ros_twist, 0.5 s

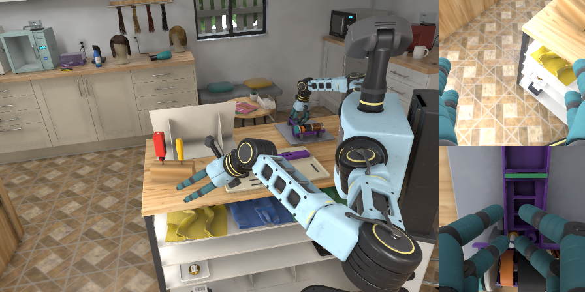R 319 -721 77, 13 -11 -99, -87 -49 -6, 13, tips 19 -15 131, 19 14 131, -19 10 131, -19 -10 132. L 463 276 316, 75 -25 -61, -32 -95 0, 112, tips 19 66 131, 19 -66 131, -19 -66 131, -19 66 131. Base. Camera 150 930 793, 32 -83 -46, -94 -33 -6

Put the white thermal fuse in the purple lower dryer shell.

right_twist: {linear: {x: 0.000, y: 0.000, z: -0.005}, angular: {x: 0.00, y: 0.00, z: 0.00}}
right_gripper: {position: 0.013}
right_thumb: {thumb_x: 0.000, thumb_y: 0.000, thumb_z: 0.000}
right_index: {index_x: 0.000, index_y: 0.000, index_z: 0.000}
right_middle: {middle_x: 0.000, middle_y: 0.000, middle_z: 0.000}
right_ring: {ring_x: 0.000, ring_y: 0.000, ring_z: 0.000}
left_twist: {linear: {x: 0.000, y: 0.000, z: 0.000}, angular: {x: 0.00, y: 0.00, z: 0.00}}
left_gripper: {position: 0.112}
left_thumb: {thumb_x: 0.000, thumb_y: 0.000, thumb_z: 0.000}
left_index: {index_x: 0.000, index_y: 0.000, index_z: 0.000}
left_middle: {middle_x: 0.000, middle_y: 0.000, middle_z: 0.000}
left_ring: {ring_x: 0.000, ring_y: 0.000, ring_z: 0.000}
cmd_vel: {linear: {x: 0.000, y: 0.000}, angular: {z: 0.000}}
